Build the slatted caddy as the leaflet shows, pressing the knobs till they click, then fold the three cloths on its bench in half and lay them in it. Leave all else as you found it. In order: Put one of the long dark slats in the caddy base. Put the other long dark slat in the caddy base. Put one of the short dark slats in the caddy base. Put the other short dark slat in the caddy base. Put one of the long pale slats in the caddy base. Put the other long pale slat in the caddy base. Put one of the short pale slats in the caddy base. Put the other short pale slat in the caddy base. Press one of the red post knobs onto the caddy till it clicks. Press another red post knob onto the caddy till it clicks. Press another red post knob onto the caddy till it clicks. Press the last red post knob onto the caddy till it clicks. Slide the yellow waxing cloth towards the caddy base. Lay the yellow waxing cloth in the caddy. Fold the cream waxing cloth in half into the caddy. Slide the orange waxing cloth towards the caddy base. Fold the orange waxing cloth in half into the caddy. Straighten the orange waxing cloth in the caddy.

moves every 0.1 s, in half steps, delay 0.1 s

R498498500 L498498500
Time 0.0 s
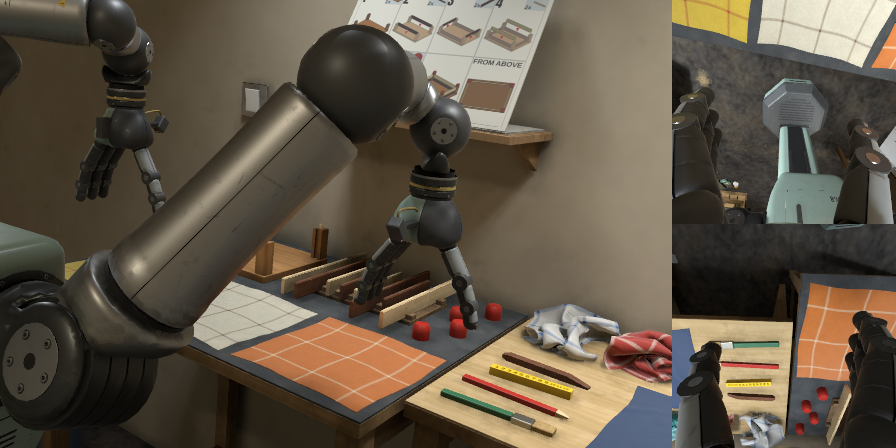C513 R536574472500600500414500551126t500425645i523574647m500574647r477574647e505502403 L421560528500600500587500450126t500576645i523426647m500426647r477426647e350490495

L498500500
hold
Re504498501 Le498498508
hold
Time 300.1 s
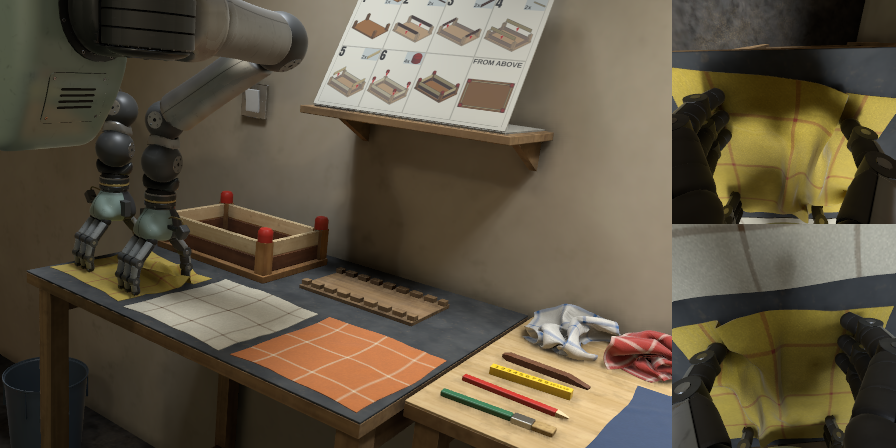C513 R423612580499600499433499426111t500432644i523561646m500561646r477562646e476493557 L393612608500600500567500574113t500568644i523436646m500437646r477437646e333498620

Rm500493501r500494501 L502504500t500494501i500507501m500507501r500507501
Rm500493501r500493501 Lt500494501i500507501m500507501r500507501
Rt500502501i500492501m500493501r500493501 Lt500494501i500507501m500507501r500507501
R504506499 Lt500494501i500507501
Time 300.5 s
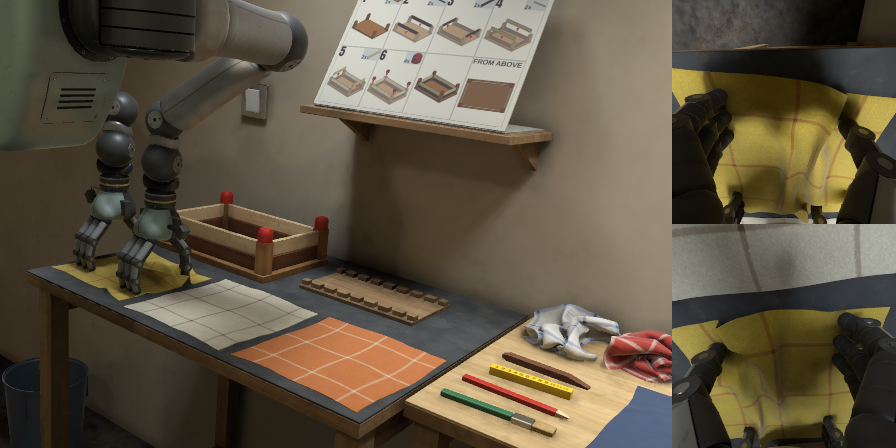C513 R423612580499600499433499425107t500432644i523559646m500557646r477558646e476493557 L393612608500600500567500574108t500566644i523438646m500439646r477439646e333498620

Rm500494500 L502504500i500507501m500507501r500507501
Ri500493500m500494500r500494500 Lt500494501i500507501
Rm500494500
Ri500493501m500493501r500494500 Lt500494501i500507501m500506501r500506501
Ri500493501m500493501r500494501
Ri500493501r500493501 Lt500494500m500506500r500506500
R506506501
Rt500513501i500502500m500504500r500503500 L502504500t500497500i500500501m500500501r500499500
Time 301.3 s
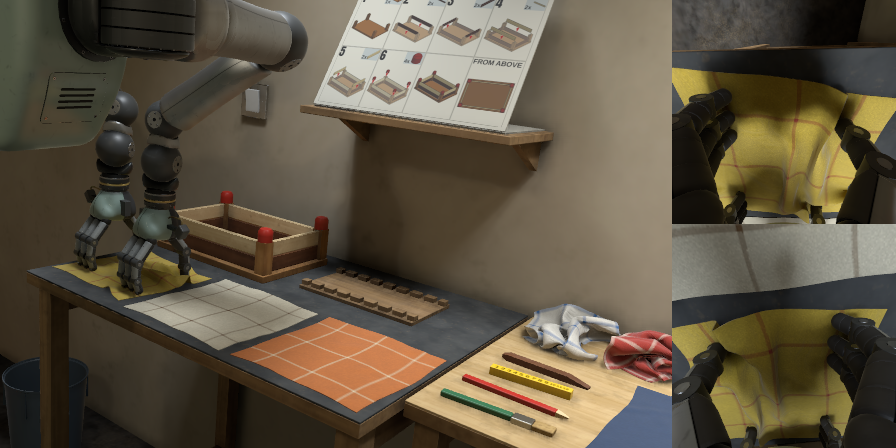C513 R423612580499600499433499425103t500431644i523553646m500552646r477553646e476493557 L393611608500600499567501574100t500561645i523442646m500443646r477443646e333498620

R506504501t500515501i500503501m500506500r500504500 Lm500498501r500498501
Rt500517501i500504501 Lt500499501r500497501
Rt500514500m500504500r500502500 Lm500498501
Rt500511500 Li500503500m500499500
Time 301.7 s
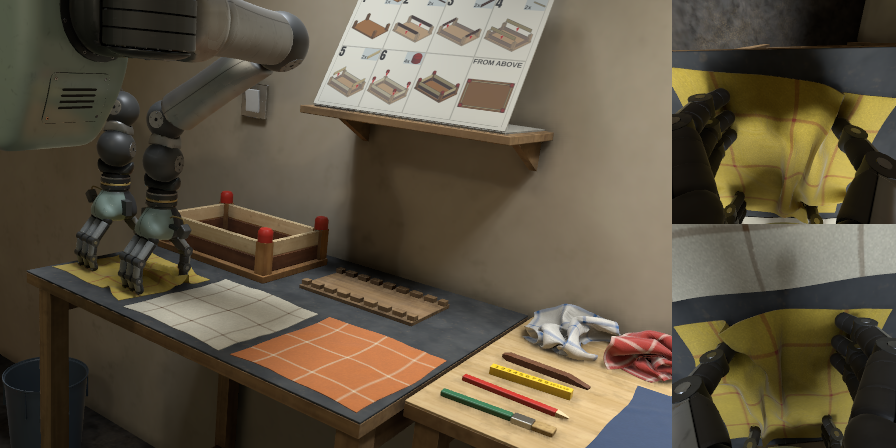C513 R424612581500600499433499426096t500443644i523558647m500557646r477557646e476493557 L393611609500600500567500574098t500558645i523440647m500442647r477442647e333498620

Rt500509500
Ri500499500m500499500r500499500 Li500503500
Rt500504501 Lt500502500i500503500
Rt500502501m500498500
R501504496t500501501i500499500r500499500 L500502498
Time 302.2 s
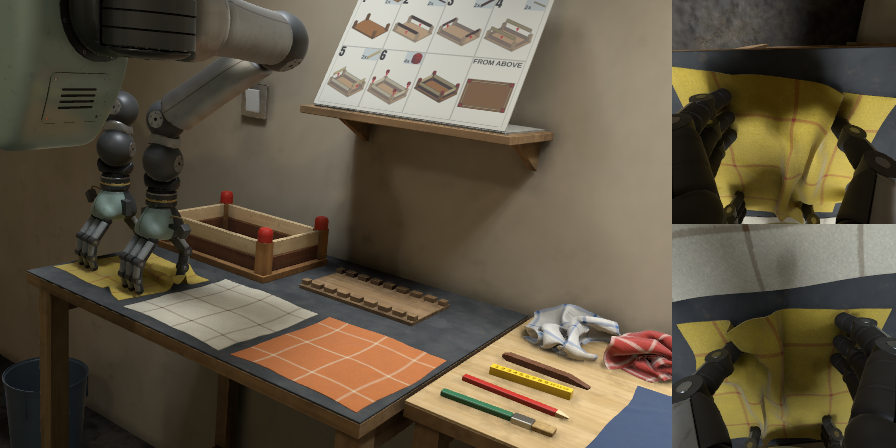C513 R424612581500600499433499426092t500447644i523557646m500557646r477557646e476493557 L393611609500600500567500574098t500558645i523442646m500442647r477442647e333498620

R503500497t500501501 L500498500t500502500
R504496501t500500501 L503494503t500502500
R507490506t500499501i500499501 L507490506i500500501
R509486506t500497500i500499500 L509486506t500500499i500499500r500500499
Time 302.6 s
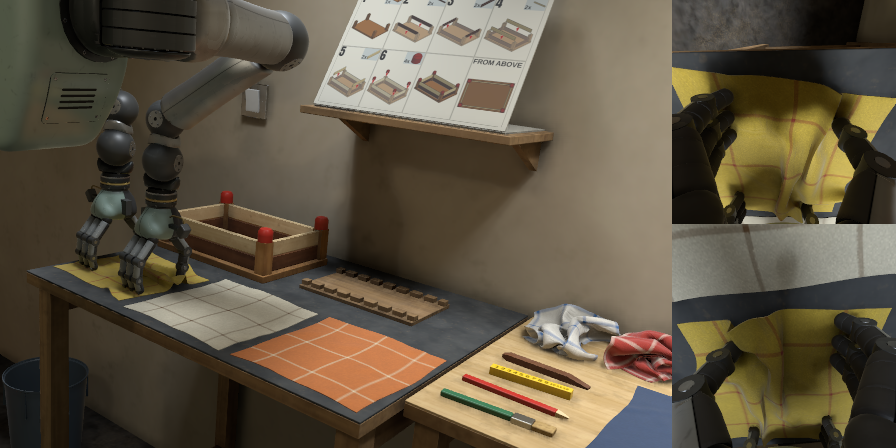C513 R424612581500600499433499426091t500448645i523556646m500556646r477556646e476493557 L393611609500600500567500574100t500560645i523444646m500442647r477442647e333497620

R509486506t500496500 L507486506m500501500
R505486505 L505486503
R502484502 L502484500i500499500
R500484498 L500482498
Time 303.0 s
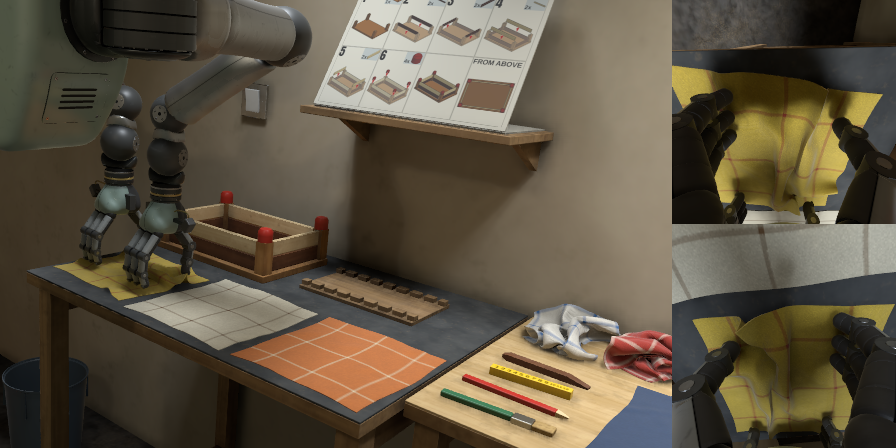C513 R425609583500600499433499426094t500444645i523555647m500556646r477556646e478490557 L395608611500600500567500574100t500560645i523443647m500442647r477442646e333495620

R501484496 L500482498
R501484496 L500486498
R500488498 L500490498
R500494498 L500492498
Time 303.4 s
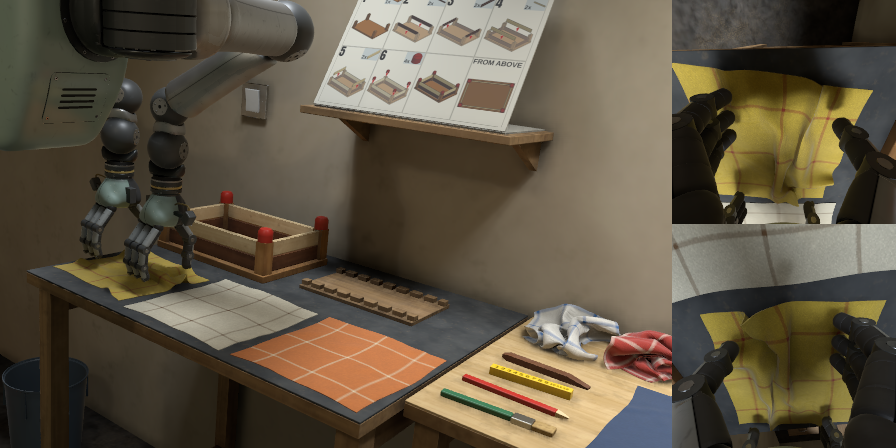C513 R425605583500600499433499426095t500444645i523555647m500556646r477556646e478488556 L395605611500600500567500574099t500560644i523442647m500442647r477442646e332494620

hold
hold
hold
R501498496t500503499i500496500m500496500r500496500 L499500496t500496501i500503500m500503500r500505501
R499500494t500506499i500493500m500492500r500492500 L497500495t500493501i500507500m500507500r500508501
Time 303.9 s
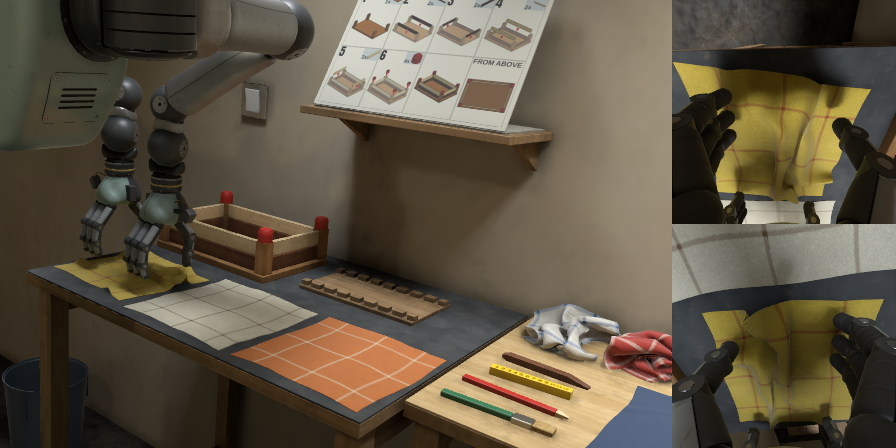C513 R425605583500600499433499426094t500444645i523555646m500555646r477556646e478488556 L395604611500600500567500574099t500559645i523442647m500443647r477442646e332493620

R498500491t500510499i500490500m500489500r500489500 L495500493500500502500t500489500i500510500m500510500r500511500
R498500489t500509500i500489500m500488500r500488500 L495500493t500490500i500511500m500511500r500512500
R498500489t500508500i500488500m500488500r500488500 L495500493t500492500i500512500m500512500r500511500
R498500491i500488500m500488500r500488500 L495500495500498500500t500495500i500511500m500511500r500505500
